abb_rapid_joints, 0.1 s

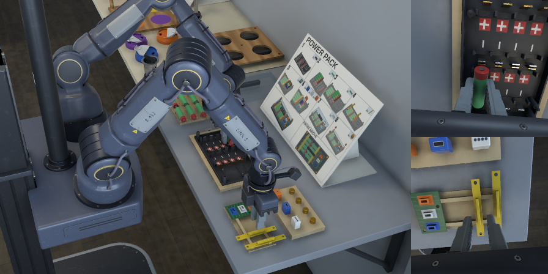R joints 5 30 -22 109 -13 35 -12, 405 -359 67, 0 0 -100, -2 -100 0, 22. L joints -9 60 14 89 -45 48 -38, 494 29 21, 1 0 -100, -100 2 -1, 17. Torso joints 525. Base. Camera -120 -1261 1169, 30 72 -63, 93 -37 2
T_ROB_R: MoveAbsJ [5.4,30.2,-21.7,108.9,-13.1,35.1,-12.4], vmax, fine, tool0;
T_ROB_R: g_MoveTo 21.5;
T_ROB_L: MoveAbsJ [-9.4,59.9,14.3,88.8,-44.8,47.8,-38.4], vmax, fine, tool0;
T_ROB_L: g_MoveTo 17.3;
Set_torso [525.4];
Set_base [0.0,0.0,0.0];

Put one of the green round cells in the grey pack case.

T_ROB_R: MoveAbsJ [5.4,30.0,-21.8,109.0,-13.1,35.2,-12.4], vmax, fine, tool0;
T_ROB_L: MoveAbsJ [-9.5,59.7,14.5,88.7,-44.3,48.6,-38.7], vmax, fine, tool0;
T_ROB_L: g_MoveTo 27.3;
Set_base [0.1,-0.1,0.0];
